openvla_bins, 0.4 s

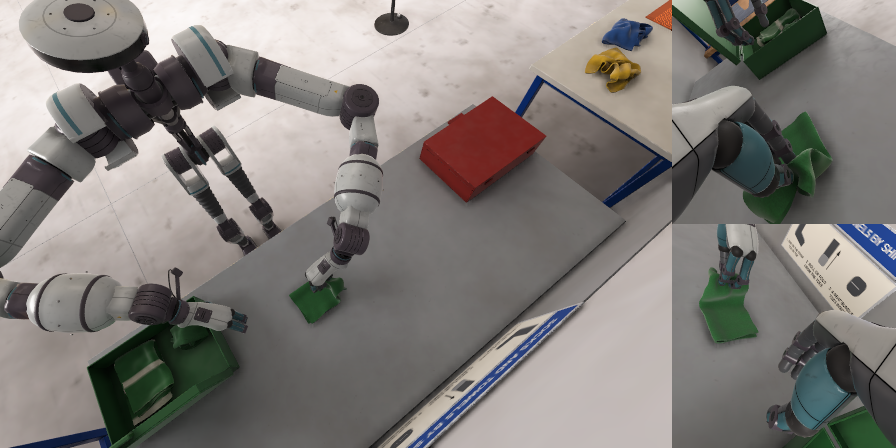R -326 299 992, 11 43 90, 96 17 -20, 48, tips 22 24 153, 30 92 154, 6 93 154. L -43 189 1098, 8 42 90, 79 -58 20, 1, tips 18 -44 153, 31 -63 154, 6 -68 155. Base. Camera 1988, -7 -42 -90

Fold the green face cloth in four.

128 128 128 128 128 128 104 128 128 128 128 128 128 128 128 128 132 126 129 128 127 128 0 128 128 128 128 128 128 128 128 128 128 128 128
